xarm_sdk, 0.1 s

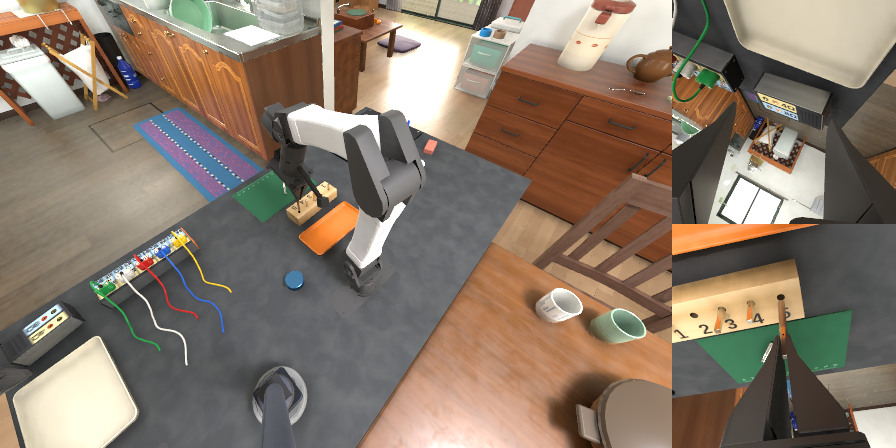R 335 -315 106, 32 3 -95, -8 100 1, 5. L 316 339 106, 60 -33 -73, 12 94 -32, 75. Camera -105 -51 638, 45 -41 -79, -68 -73 0
right.set_servo_cartesian([335.3, -315.4, 105.7, 179.5, 18.8, -175.8])
right.set_gripper_position(54)
left.set_servo_cartesian([316.5, 339.4, 106.0, -156.2, 37.1, -172.3])
left.set_gripper_position(850)

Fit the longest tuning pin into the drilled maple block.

right.set_servo_cartesian([336.2, -314.8, 104.0, 179.6, 18.4, -175.6])
right.set_gripper_position(0)
